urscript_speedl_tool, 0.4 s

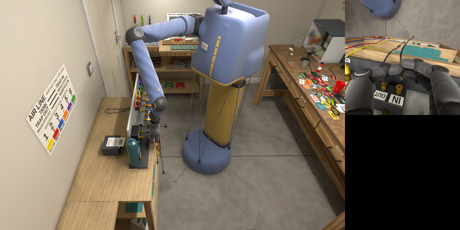R -130 1158 1001, -10 98 19, 6 19 -98, 1, tips 0 -14 160, 15 6 161, -15 13 162. Base. Camera 2076, 0 69 73, 100 0 0

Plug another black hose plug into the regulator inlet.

speedl(in_tool([-0.030, -0.004, 0.002, 0.02, 0.18, 0.10]), a=5)
rq_move(255)
set_thumb([0.000, 0.000, 0.000])
set_index([0.000, 0.000, 0.000])
set_middle([0.000, 0.000, 0.000])
set_base([0.000, 0.000, -0.002])
